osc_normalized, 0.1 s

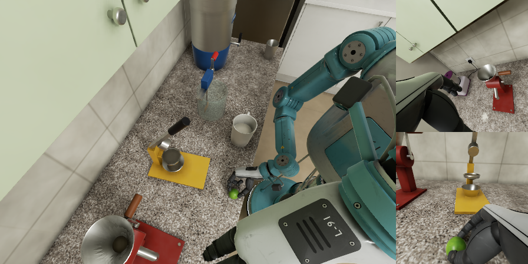R 418 -132 28, 53 33 -78, 53 -85 0, 16, tips 15 23 124, 15 65 125, 6 43 70. L 552 13 522, 0 0 -100, -100 0 0, 96, tips 15 12 123, 21 -106 124, 4 -106 125. Camera 618 0 796, -20 -49 -85, -92 40 -1

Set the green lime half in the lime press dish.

[-0.002, -0.025, 0.107, 0.000, 0.000, 0.000, 0.98, 0.000, 0.000, 0.000, 0.000, 0.000, 0.000, 0.000, 0.001, -0.010, 0.000, 0.000, 0.000, 0.000, 0.000, 0.000, -1.00, 0.000, 0.000, 0.000, 0.000, 0.000, 0.000, 0.000, 0.000, 0.000]
